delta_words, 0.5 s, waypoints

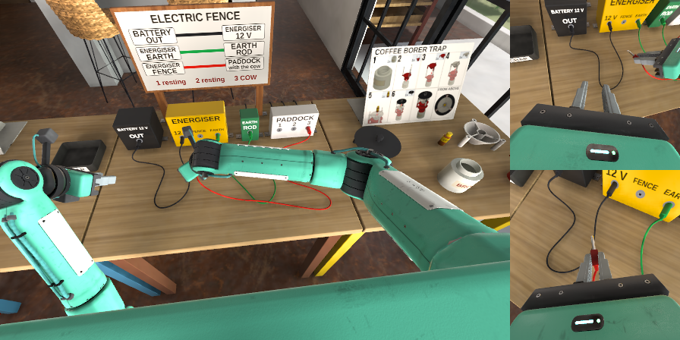R -202 603 456, -42 80 43, 71 0 70, 13. L -388 490 342, 15 78 61, 97 0 -24, 29. Base. Camera 691, 0 80 60, 100 0 0

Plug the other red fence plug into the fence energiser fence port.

R left 3 down 18 away 100 cw 34 close 13 L right 0 B500500500
